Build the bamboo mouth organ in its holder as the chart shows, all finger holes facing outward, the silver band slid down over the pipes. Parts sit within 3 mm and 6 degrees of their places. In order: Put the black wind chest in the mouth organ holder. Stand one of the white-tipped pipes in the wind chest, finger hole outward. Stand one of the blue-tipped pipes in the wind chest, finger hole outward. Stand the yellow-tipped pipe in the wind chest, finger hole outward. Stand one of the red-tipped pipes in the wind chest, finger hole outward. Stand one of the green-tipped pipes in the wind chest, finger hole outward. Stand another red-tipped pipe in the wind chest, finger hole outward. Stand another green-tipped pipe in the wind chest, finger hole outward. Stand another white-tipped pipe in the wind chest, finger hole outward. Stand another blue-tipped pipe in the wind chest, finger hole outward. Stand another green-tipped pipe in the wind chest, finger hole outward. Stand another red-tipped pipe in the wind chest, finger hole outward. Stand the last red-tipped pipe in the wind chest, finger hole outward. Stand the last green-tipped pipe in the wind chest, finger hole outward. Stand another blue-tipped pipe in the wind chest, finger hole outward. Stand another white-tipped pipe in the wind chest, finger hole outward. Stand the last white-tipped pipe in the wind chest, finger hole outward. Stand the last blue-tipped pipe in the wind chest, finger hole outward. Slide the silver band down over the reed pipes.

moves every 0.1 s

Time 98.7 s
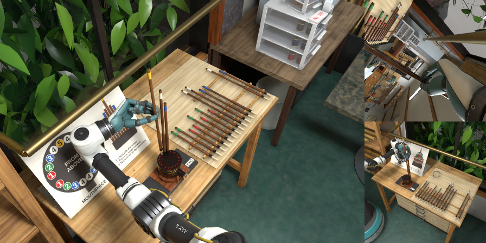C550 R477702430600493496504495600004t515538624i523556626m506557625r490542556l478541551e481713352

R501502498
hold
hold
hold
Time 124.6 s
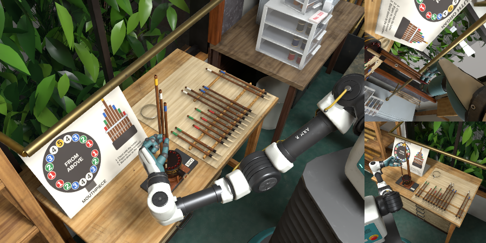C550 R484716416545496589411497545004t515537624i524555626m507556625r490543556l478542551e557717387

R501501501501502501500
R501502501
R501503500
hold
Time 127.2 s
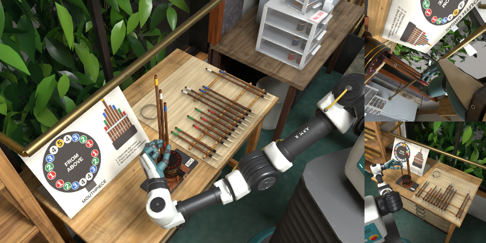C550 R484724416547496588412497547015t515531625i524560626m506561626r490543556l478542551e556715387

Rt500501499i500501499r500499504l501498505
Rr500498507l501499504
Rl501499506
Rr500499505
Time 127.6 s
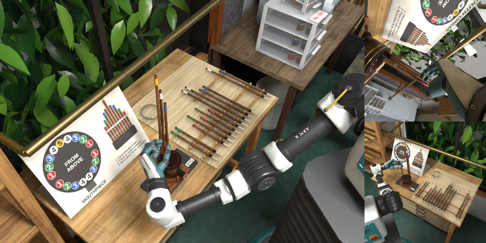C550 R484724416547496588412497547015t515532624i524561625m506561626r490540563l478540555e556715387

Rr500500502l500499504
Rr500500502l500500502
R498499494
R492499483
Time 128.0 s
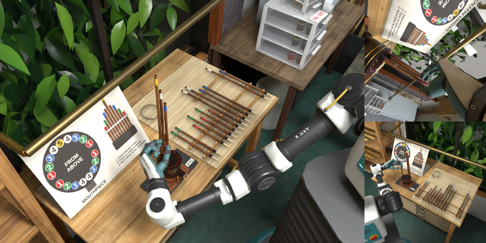C550 R484725415547496588412497547015t515532624i524561625m506561626r490540566l478539559e555714387

R488501478497499500500
R486504481490496499500
R484507486484494499500
R483508489480492499500
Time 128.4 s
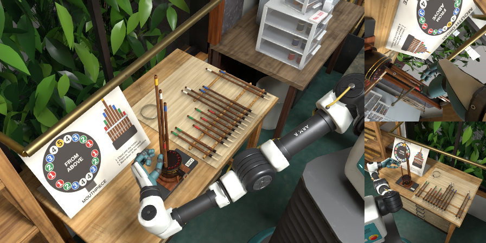C550 R477727408543507590410504543015t515532624i524561625m506561626r490540566l478539559e549704381

R483508490478491499500
R484509491478491499500
R484508492478490500500
R486507494478490500500
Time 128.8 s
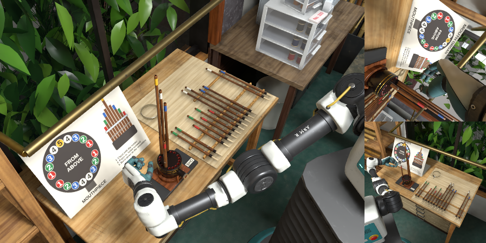C550 R469733404531535588405517527015t515532624i524561625m506561626r490540566l478539559e551705380

R488507495479490499500
R489506496479489500500
R491505496479489500500
R493505496479489500500
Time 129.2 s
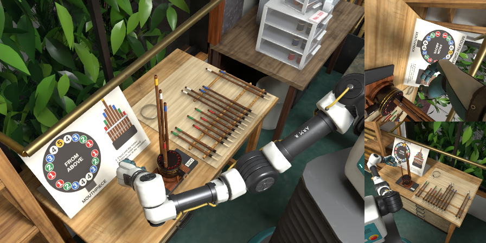C550 R463737402519561577403523506015t515532624i524561625m506561626r490540566l478539559e553710383

R495505495480488500500
R497504495480487501500
R500503494481487501500
R502501494481487501500
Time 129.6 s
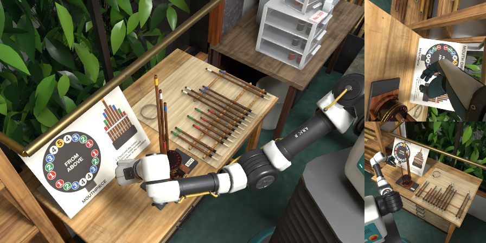C550 R461741399506581559404521481015t515532624i524561625m506561626r490540566l478539559e555716389

R505501492481487500500
R508499491481486500500
R511498490482485500500
R515496489483484499500
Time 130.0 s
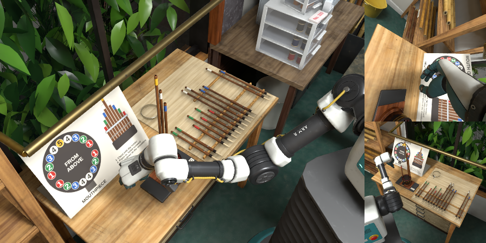C550 R463742394496594535411512457015t515532624i524561625m506561626r490540566l478539559e558721397

R521495487483484499500
R527494486484483499500
R534495485485482498500
R540497484486481497500
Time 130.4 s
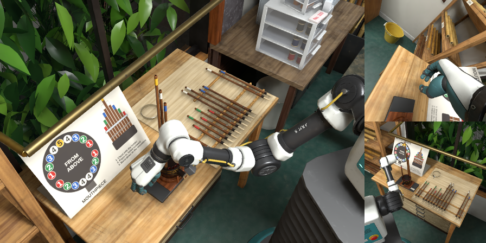C550 R473740388491599511425501434015t515532624i524561625m506561626r490540566l478539559e564727408

R547500487487481496500
R553504493488480494500
R554509504491481493500
R553513515493482492500
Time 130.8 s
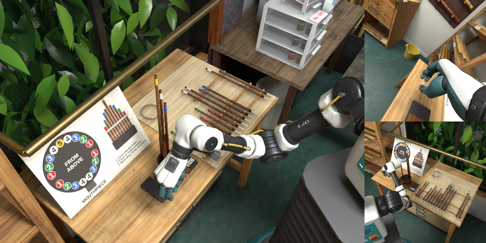C550 R494742385497600493446493416015t515532624i524561625m506561626r490540566l478539559e575733425

R549516528495484490500
R543518539498486489500
R536519549501488489500
R529518556502491489500
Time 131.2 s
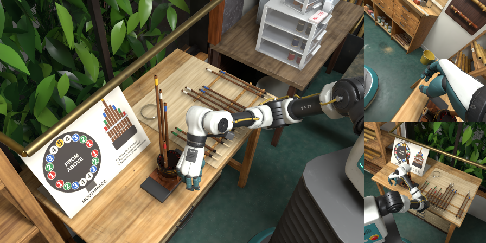C550 R513750400512599491465496406015t515532624i524561625m506562626r490540566l478539559e584724456

R521516561503494490500
R514514564504498492500
R505513565504501495500
R496512565503504498500
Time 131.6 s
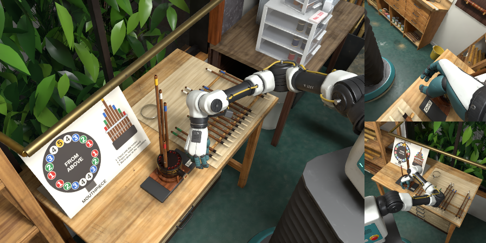C550 R520756423522597496470503405015t515532624i524561625m506562626r490540566l478539559e588701479

R485511563502507502500
R475509561502510506500
R468506555501512509500
R463502553501514511500
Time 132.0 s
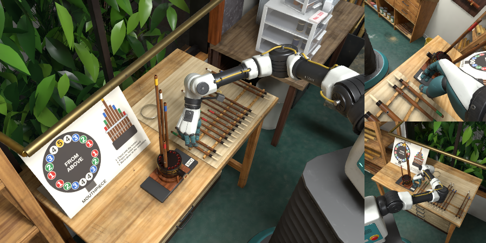C550 R509761452515599496456503410015t515532624i524561625m506562626r490540566l478539559e587692483

R462500549501514512500
R463499544502514512500
R473503530502510510500
R486509514501505506500
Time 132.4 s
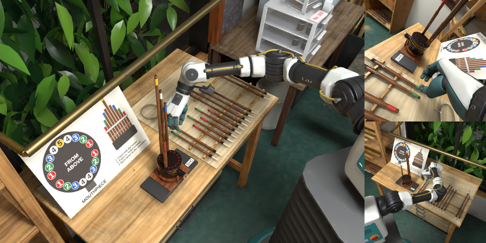C550 R494762471499600495441496420015t515532624i524561625m506562626r490540566l478539559e583695480

R496511502
R499507499
R500502499501501500500
hold
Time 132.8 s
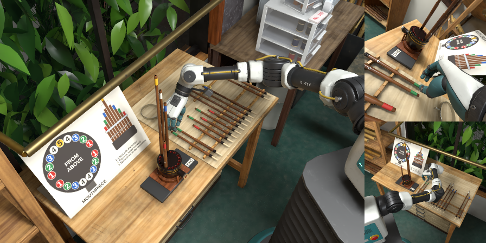C550 R492766472497600496439495421015t515532624i524561625m506562626r490540566l478539559e582699477

R502499499
hold
hold
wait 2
R500498498
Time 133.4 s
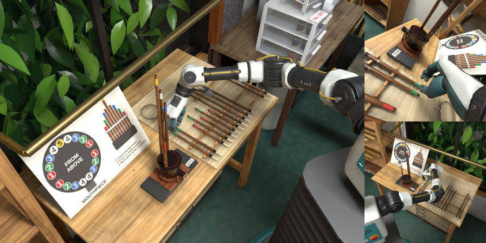C550 R493766472497600496439495421015t515532624i524561625m506562626r490540566l478539559e582699477

hold
hold
hold
R501505499
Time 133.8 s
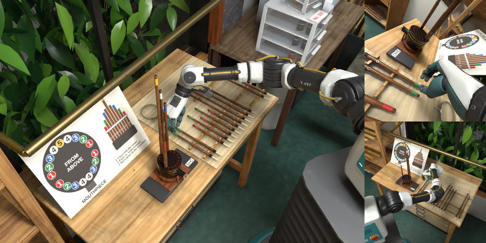C550 R492766472497600496439495421015t515532624i524561625m506562626r490540566l478539559e582699477

R501512498501500500500
R500516497
R500515498501500500500
R500513499
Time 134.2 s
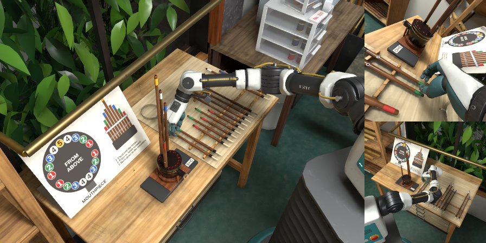C550 R492773471497600497439496421015t515532624i524561625m506562626r490540566l478539559e580704473

R501510499
R501507498
R501503499
hold
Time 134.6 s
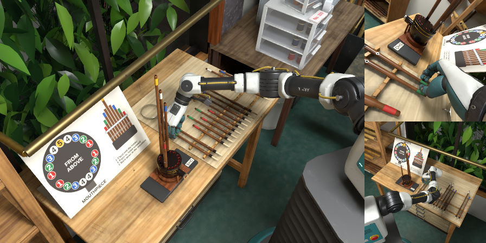C550 R492777471497600497439496421015t515532624i524561625m506562626r490540566l478539559e579706471

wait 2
Rt500504500i500496500m500494499
hold
Rt500504500i500496500m500494499
Ri500496500m500498500
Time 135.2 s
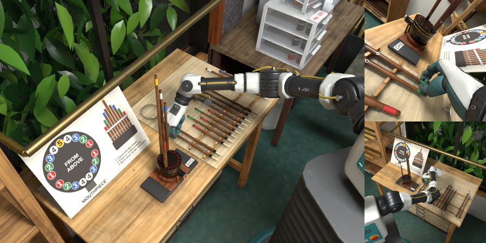C550 R492777471497600497439496421008t515535624i524558625m507557625r490540566l478539559e579706471

Rt500499500i500496500m500501500
Ri500495500
Rt501506498i499499499m500497499
Rt501513496i499498498m499494498r500500497l501500498
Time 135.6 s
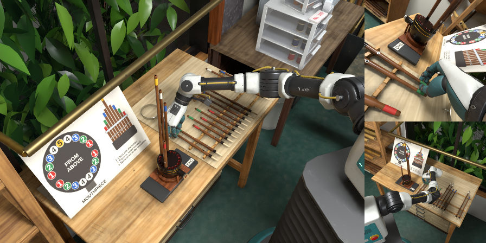C550 R492777471497600497439496421008t515534625i524555626m507557625r490540566l478539559e579706471

Rt502517495i498496498m499493497
Rt501514496i499494498r500500497l501501497
Rr500500497
Rt501512496m500493497l501500498
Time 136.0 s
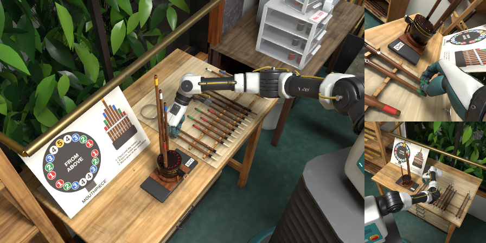C550 R492777471497600497439496421004t515537624i524556625m506556625r490540562l479540556e579706471

Rr500500497l500500498
hold
Rr500501497l500500498
R501492499
R501481499r500501497l500501498
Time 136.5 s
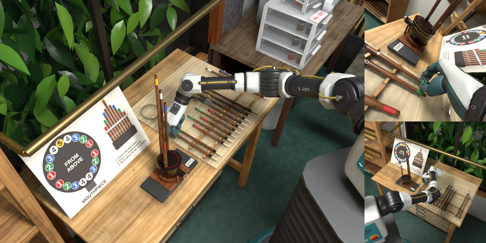C550 R492775471497600497439496421004t515537624i524556625m507556625r490541558l479540553e579706471

R501472501501500500500
R501467503502501499500
R498465507506503499500r500501499l500501499
R493463512511506498500
